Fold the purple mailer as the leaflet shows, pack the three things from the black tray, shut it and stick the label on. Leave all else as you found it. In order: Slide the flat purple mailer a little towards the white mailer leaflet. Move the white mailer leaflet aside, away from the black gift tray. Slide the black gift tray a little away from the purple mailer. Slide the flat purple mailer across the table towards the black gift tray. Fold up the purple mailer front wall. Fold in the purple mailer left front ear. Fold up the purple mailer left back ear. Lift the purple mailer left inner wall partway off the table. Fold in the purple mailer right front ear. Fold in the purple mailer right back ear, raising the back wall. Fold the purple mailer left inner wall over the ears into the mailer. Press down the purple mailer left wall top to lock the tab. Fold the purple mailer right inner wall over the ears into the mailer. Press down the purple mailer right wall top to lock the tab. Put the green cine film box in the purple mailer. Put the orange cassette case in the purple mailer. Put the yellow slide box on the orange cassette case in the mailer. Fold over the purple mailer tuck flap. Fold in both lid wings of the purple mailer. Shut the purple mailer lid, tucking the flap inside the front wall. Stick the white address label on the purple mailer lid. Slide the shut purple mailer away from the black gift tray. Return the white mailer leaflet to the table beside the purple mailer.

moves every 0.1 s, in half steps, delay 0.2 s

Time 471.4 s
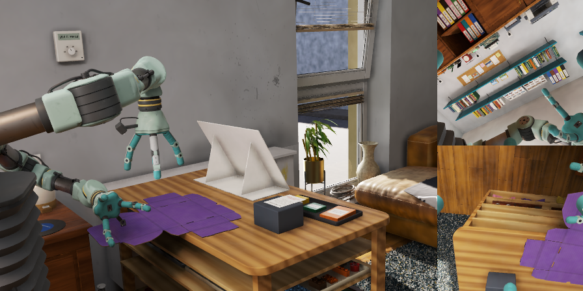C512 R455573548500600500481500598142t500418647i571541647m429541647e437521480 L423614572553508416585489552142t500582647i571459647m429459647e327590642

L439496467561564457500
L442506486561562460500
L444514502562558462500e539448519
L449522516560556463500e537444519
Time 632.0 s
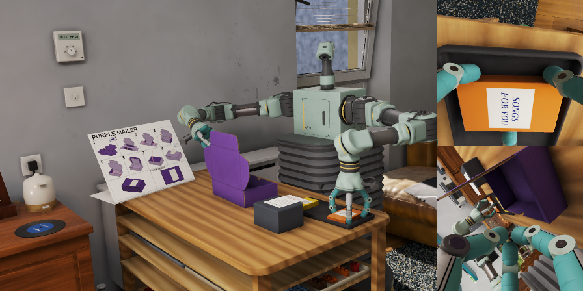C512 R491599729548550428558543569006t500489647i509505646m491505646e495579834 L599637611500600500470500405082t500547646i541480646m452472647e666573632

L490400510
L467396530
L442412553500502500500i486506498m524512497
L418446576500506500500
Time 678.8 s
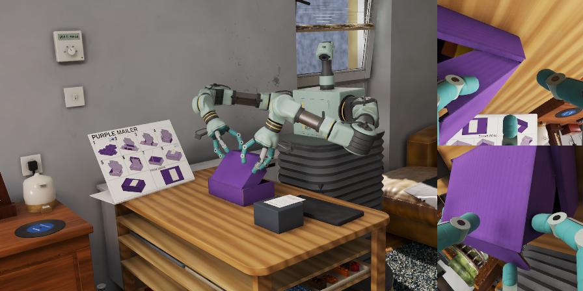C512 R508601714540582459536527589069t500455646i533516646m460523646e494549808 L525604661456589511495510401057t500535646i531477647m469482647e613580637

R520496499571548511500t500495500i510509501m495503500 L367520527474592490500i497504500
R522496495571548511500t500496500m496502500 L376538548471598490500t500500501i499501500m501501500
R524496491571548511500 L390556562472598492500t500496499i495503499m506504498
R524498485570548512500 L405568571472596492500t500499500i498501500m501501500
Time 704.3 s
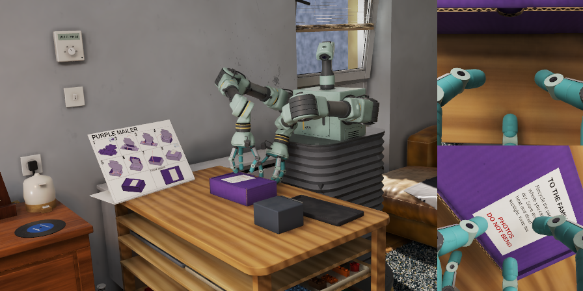C512 R518617702495600496408497538054t500465647i530518647m469518647e509534769 L546633716466591475411479541060t500538647i533481647m467481646e574556667

hold
hold
L504500502
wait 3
R500516500t500504500i497498500m504498500
R500530500t500508498i490494497m510495497
R498544501t500503500i497498500m503498500
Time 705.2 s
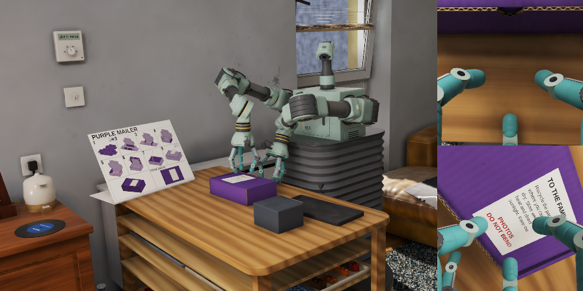C512 R518617702495600496408497538054t500465647i530518647m470518647e509534769 L547632717466591475411479541060t500538647i533481647m467481646e574555667

R498544501t500509497i489494496m511494496
R498532501t500498501i503502501m497501501
Rt500498501i503502501
R501510502t500495502
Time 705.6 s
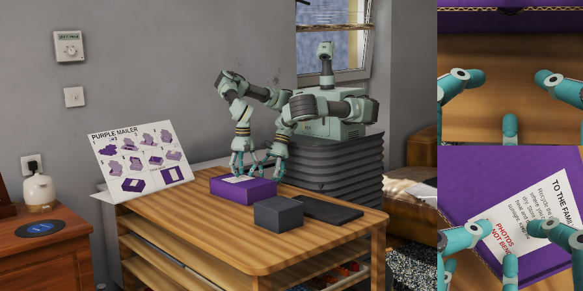C512 R518622702495600496408497538040t500471646i524514645m476514645e509537768 L547633717466591475411479541060t500538647i533481647m467481646e574555667

R501506502t500491502i505503501m492505502
R501486502t500490502m491506502
R503466500t500489503i504502501m490506503
R503464500t500492502i502501500m492505502
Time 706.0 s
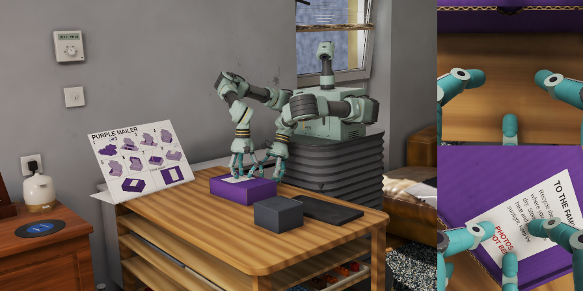C512 R518623701495600496408497538043t500471645i527516646m476514645e508538768 L547632717466591475412479541060t500538647i533481647m467481646e574555667

Rt500501500m500500501
Rm503498499
R501498502t500504499i499500500
hold
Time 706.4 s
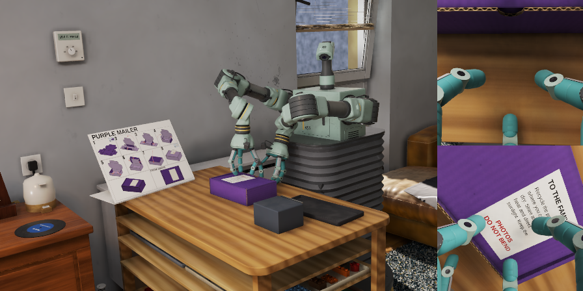C512 R518618701495600496408497538056t500463647i530517647m468519648e509535769 L547632717466591475411479541060t500538647i533481647m467481646e574555667

hold
R501498502
R501494502e506488498 L501504502
R501488502e506482498 Le500496497
R501480502e503474497 Le499494498
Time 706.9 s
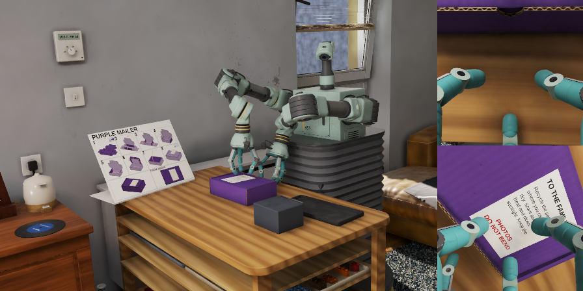C512 R518618701495600496408497538052t500466647i529517647m470517646e509535769 L547633717466591475411479541060t500538647i533481647m467481646e574555667

R503472500e500470497 Le497490500
R503464500e500462497 Le494488499
R503458500e500458497 Le494488499
R501454502e500452497 Le496488501
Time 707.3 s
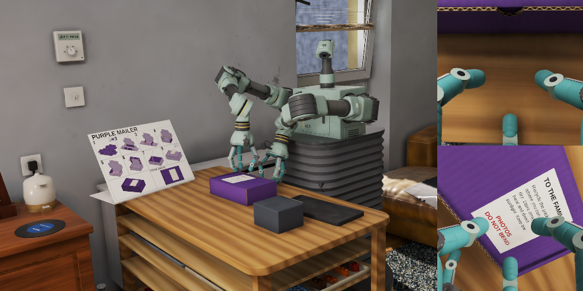C512 R517615701495600496408497538052t500466647i529517647m470517646e510531769 L547633717466591475411479541060t500538647i533481647m467481646e573555667

R501450502e502450499 Le496486501
R501448502e500448500 Le496488501
R501448502e500448500 Le497486500
R501448502e499448498 Le497486500
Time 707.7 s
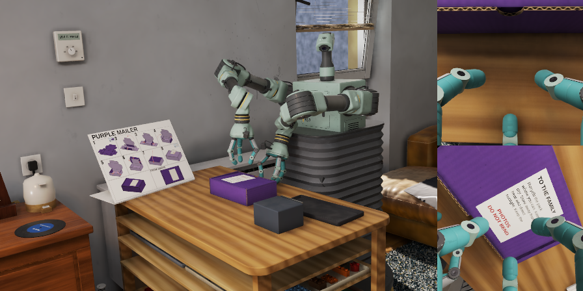C512 R518607701495600496408497538052t500466647i529517647m470517646e510524769 L547633717466591475411479541060t500538647i533481647m467481646e572553668

R501450502e500448497 L503502500e498486501
R503454500e500452497 Le500488500
R503460500e500458497 Le500488500
R504466502e500464497 Le502488499
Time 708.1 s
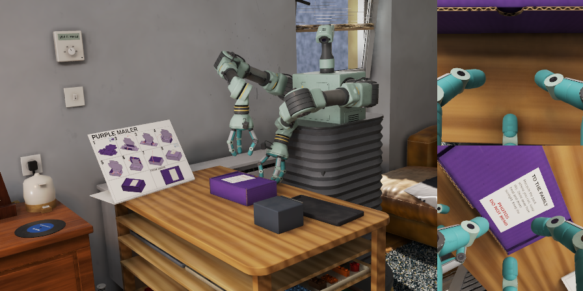C512 R517598701495600496408497538052t500466647i529517647m470517646e510515769 L547633717467591475411479541060t500538647i533481647m467481646e571551669

R503472503e502470499 L501500502
R503480503e500480500
hold
hold
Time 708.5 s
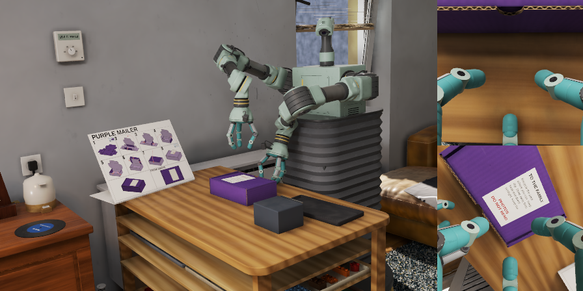C512 R518592701495600496408497538052t500466647i529517647m470517646e510508769 L547633717466591475411479541060t500538646i533481647m467481646e571550669

hold
hold
R465482521492512499500t500505500i496497500m504498500 L478502482505500493500
R431464542483526498500 L454504463508500488500
R400450562476536496500t500505500i496497500m504498500 L435504450510498487500
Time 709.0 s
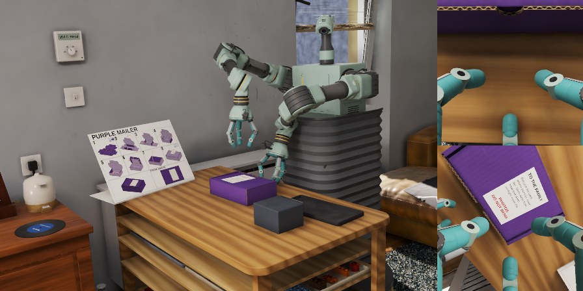C512 R518591702495600496408497538051t500466647i529517647m471517646e509507770 L547633717467591475411479541060t500538646i533481647m467481646e571549669

R393446568473540496500t500505500i496497500m504498500 L432502450508500491500
R391444569472540495500m504498500 L432502450
R391444569473540496500t500503499i496498499m503498499 L433500447
R391444567473540496500t500511496i486492494m513492495 L427500441
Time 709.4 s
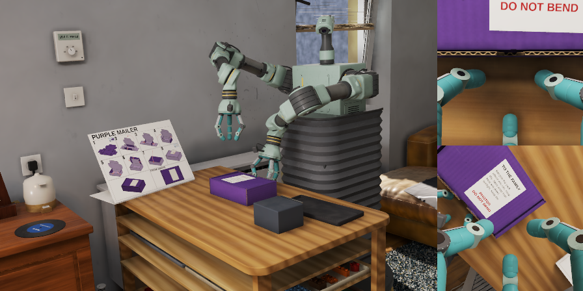C512 R505584709495599486415503553041t500472647i524514647m475515646e504506784 L538633710473594478410483540060t500538646i533481647m467481646e575549664

R391446567475540495500t500503499i497498499m503498499 L425500438
R390446565475540495500t500507498i492495497m509495497 L421500436
R390446565473540496500t500494502i507504503m495503503 L421502436
R389454563473540496500 L419500437
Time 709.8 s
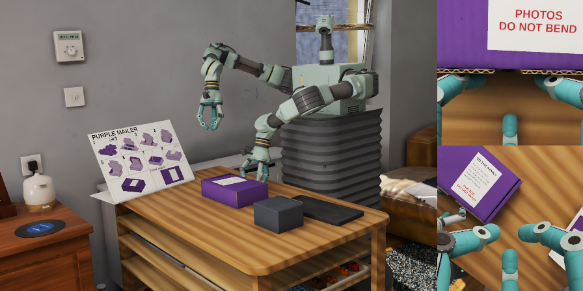C512 R484574721493595471431516571022t500480645i516509644m483510644e499507809 L525633700473594479410483540060t500537646i532481647m467481646e578549661

R385462562473540496500e496520568 L422500437
R378476557473540496500t500498501i503502501e495526551 L433500447i502501500
R374488552473540496500 L453498459
R372500546473540496500 L494484484
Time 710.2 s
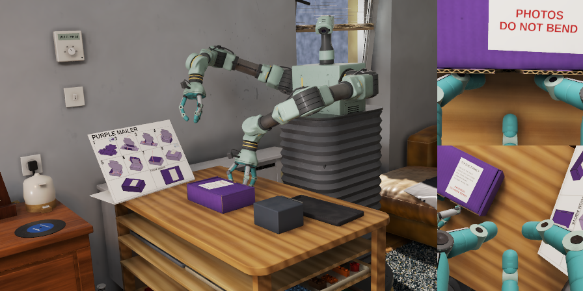C512 R468567729488591460447528580032t500475646i521512646m480512646e498509819 L513633691473594479410483540059t500537646i532480646m467481646e577550661

R372508543473540496500 L535468502
R371512542473540496500 L576456492500500500500
R371514542473540496500 L601456465i499500500
R371514542473540496500 L612456441502500499500
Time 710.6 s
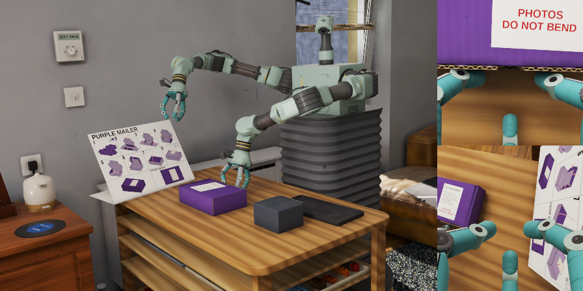C512 R446565737481585451466542584034t500475647i522512646m479512647e497515826 L509631687473594479410483540060t500538646i534482646m467481646e578549661

R373514541473542496500 L616458430502502499500
R373516541473542496500 L616458427
R377516540475540498500 L616458427500502497500
R399514535480532498500 L616458427502502496500
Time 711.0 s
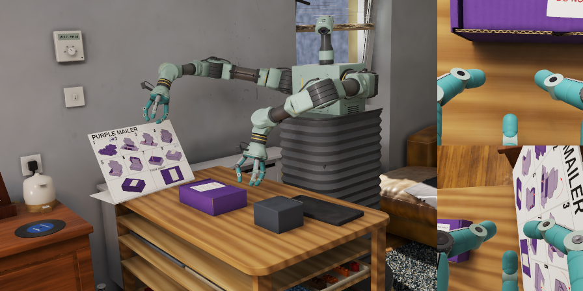C512 R425567744471578444487555583034t500475647i522512646m479512647e495523824 L525624680473594480410483541060t500538646i533481646m467481646e590542649

R428510523486524499500 L616458427
R462504513492514499500 L616460427e632460453
L616460427502502499500
L616458427
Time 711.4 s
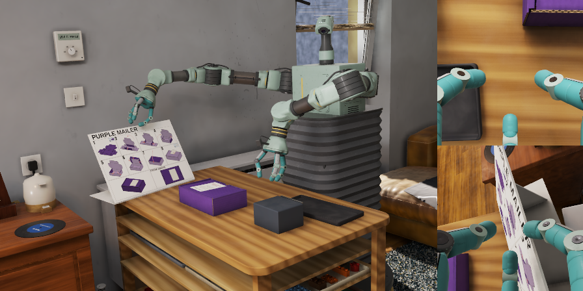C512 R406569749462571441503565576034t500475647i522512646m479512647e492531816 L544617668474595481411484542060t500538646i533482646m467481646e610535638

L616460427502502499500
L612460431500502497500
L603464436500502497500
L572474456
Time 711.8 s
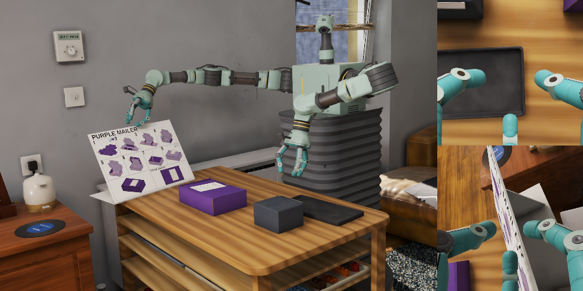C512 R404569750460570441506566575034t500475647i522512646m479512647e492532814 L565609654474595482411484543060t500538646i533482646m467481646e641530631

hold
L515496493
hold
hold
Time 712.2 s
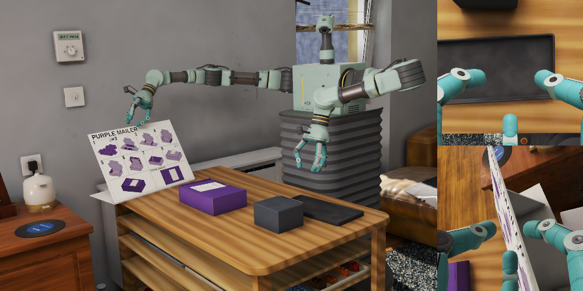C512 R404569750460570441505566575034t500475647i522512646m479512647e492532814 L576605647474595482411484543060t500538646i533482646m467481646e653530631

hold
hold
hold
R507498502
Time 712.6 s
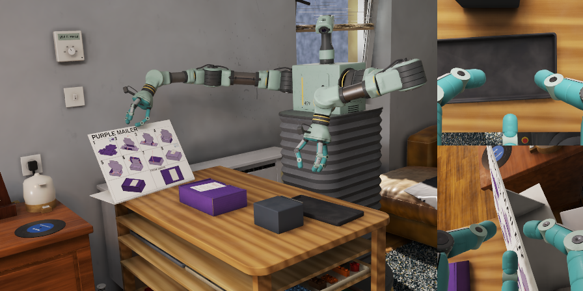C512 R404569750460570441506566575034t500475647i522512646m479512647e492532814 L576605647475595482411485543060t500538646i533482646m467481646e653530631

hold
hold
hold
R510522497
R515544493
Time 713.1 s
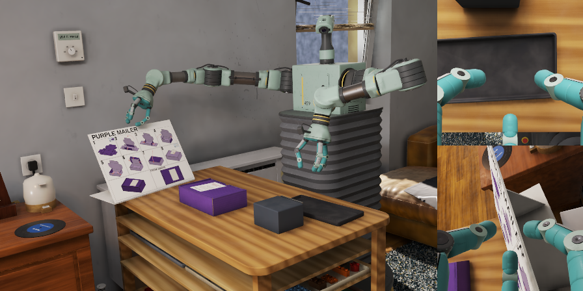C512 R404569750460570441506566575034t500475647i522512646m479512647e492531814 L576605647475595482411485543060t500538646i533482646m467481646e653530631

R518560490
R515556490
R511540494
hold
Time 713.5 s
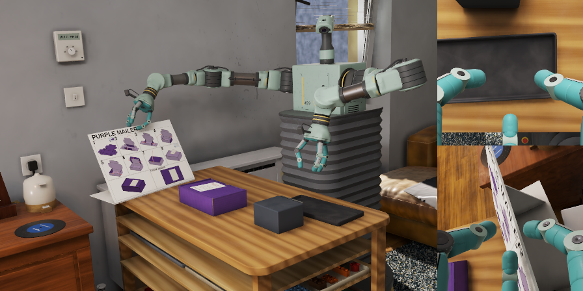C512 R405575749460570441505566575034t500475647i522512646m479512647e492535817 L576605647475595482411485543060t500538646i533482646m467481646e653530631

hold
R506502501
Rt500504500i497498500m504498500
Rt500504498i495497498m505497498
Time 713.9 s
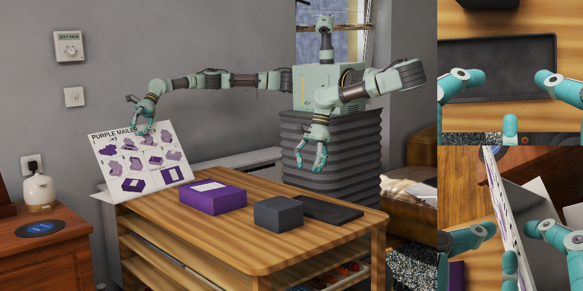C512 R406579748460570441506566575034t500475647i522512646m479512647e492536817 L576605647475595482411485543060t500538646i533482646m467481646e653530631

R503500503t500514494i483491492m517490491
Rt500503499i497498499m504498498
Rt500510496i488493494m513493493
Rt500515492i480488486m520490487
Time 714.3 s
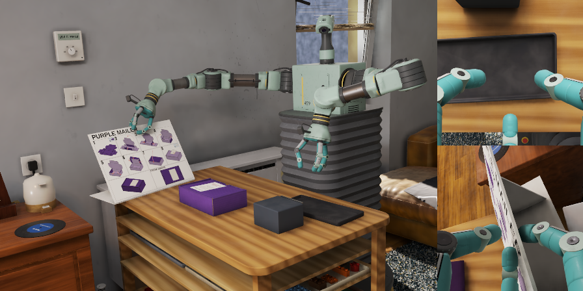C512 R406579748460570441506566575014t500484643i513508643m488506643e492536817 L576605647475595482411485543060t500538646i533482646m467481646e653530631

Ri480488486m519490488
Rt500511493i480488485m517494488
R504500502t500505498i487492492m511498495
Rt500506497i488492491m512498494
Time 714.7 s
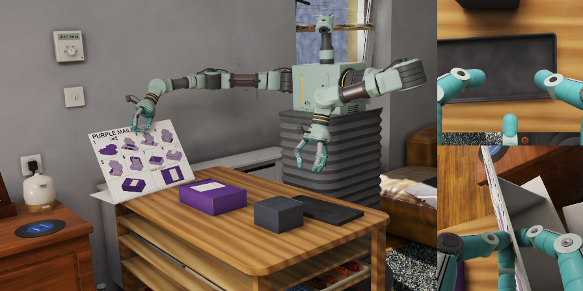C512 R406579748460570441506566575001t500491640i508505641m493499639e492536817 L576605647475595482411485543060t500538646i533482646m467481646e653530631

Rt500509495i484490488m516496491
Rt500514491i479487482m520493485
Rt500515490i478486481m521493484
R501502502t500518490i476485480m524492483
hold
R501502502
Rt500518489i476484479m526491482
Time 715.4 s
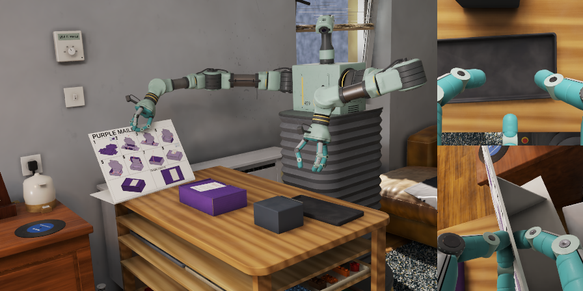C512 R406579748460570441506566575000t500492641i506505642m492499639e492536817 L576605647475595482411485543060t500538646i533482646m467481646e653530631

Rt500518488i476484478
Rm526491481
R504500502t500519487i475483477m527490480
hold
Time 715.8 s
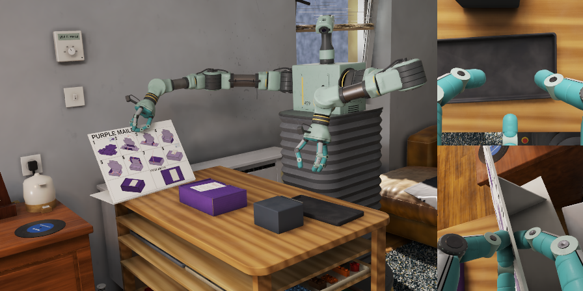C512 R406579748460570441506566575000t500492642i506506642m493498640e492536817 L576605647475595482411485543060t500538646i533482646m467481646e653530631

hold
R504496499
R511490494
R526472478
R542458463
